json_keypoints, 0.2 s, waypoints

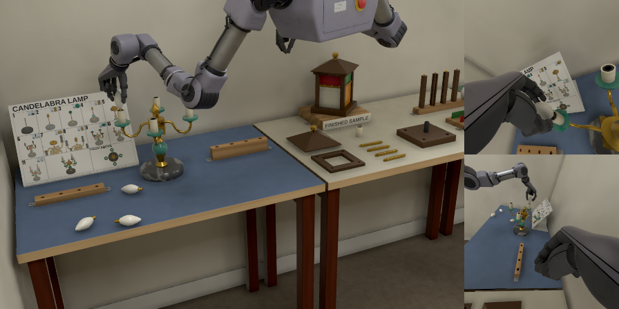R 394 -256 376, -21 25 -94, 66 75 5, 0, tips 15 41 124, 21 52 125, 5 49 125, -12 41 60, -27 39 55. L 592 374 297, 0 0 -100, -100 -5 0, 38, tips 15 -20 124, 23 -73 126, 5 -73 125, -11 -40 66, -27 -38 59. Base. Camera -1017 1212 831, 71 -58 -40, -65 -76 -5
{"right": {"points": [420.2, -285.8, 489.0, 387.8, -263.2, 375.3, 401.0, -248.2, 376.3], "thumb": [14.9, 41.2, 124.0], "index": [20.8, 51.6, 125.2], "middle": [5.0, 49.0, 124.8], "ring": [-11.6, 41.4, 60.2], "little": [-27.3, 38.6, 55.0]}, "left": {"points": [592.6, 374.0, 416.6, 563.3, 372.5, 296.6, 621.5, 375.2, 296.5], "thumb": [15.0, -20.2, 124.4], "index": [22.9, -73.4, 125.6], "middle": [5.0, -73.5, 125.0], "ring": [-11.3, -40.1, 65.6], "little": [-27.1, -37.9, 59.2]}, "base": [0.0, 0.0, 0.000]}

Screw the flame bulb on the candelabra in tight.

{"right": {"points": [420.4, -286.0, 489.2, 388.1, -263.3, 375.4, 401.3, -248.3, 376.4], "thumb": [15.8, 45.1, 122.9], "index": [20.8, 49.3, 124.5], "middle": [5.0, 48.7, 123.9], "ring": [-11.5, 41.4, 60.3], "little": [-27.3, 38.6, 55.1]}, "left": {"points": [594.3, 373.7, 416.0, 568.6, 360.2, 296.0, 619.6, 388.1, 296.1], "thumb": [14.9, -20.3, 124.4], "index": [22.5, -73.6, 125.6], "middle": [5.0, -73.8, 125.0], "ring": [-11.6, -40.5, 65.0], "little": [-27.4, -37.8, 59.4]}}
